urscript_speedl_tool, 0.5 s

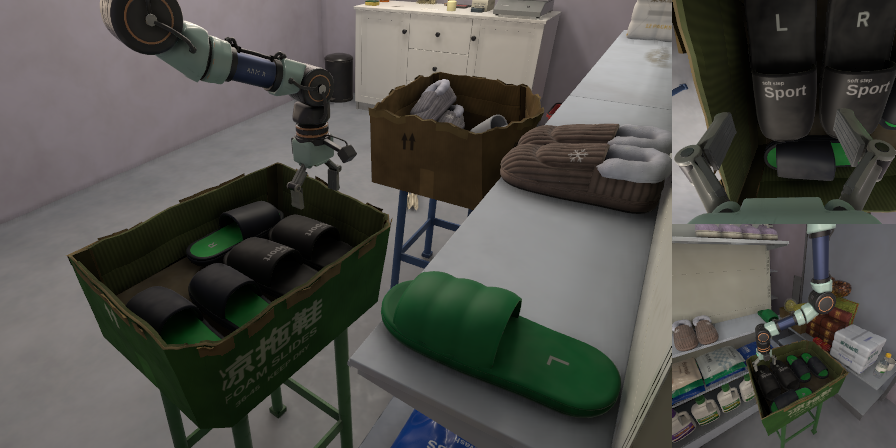R -48 479 882, 2 100 -4, -66 -2 -75, 96. Base. Camera 1306, -1 52 85, 100 2 0

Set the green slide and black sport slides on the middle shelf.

speedl(in_tool([-0.004, 0.000, 0.138, 0.04, 0.37, -0.02]), a=5)
rq_move(1)
set_base([0.000, 0.000, 0.000])
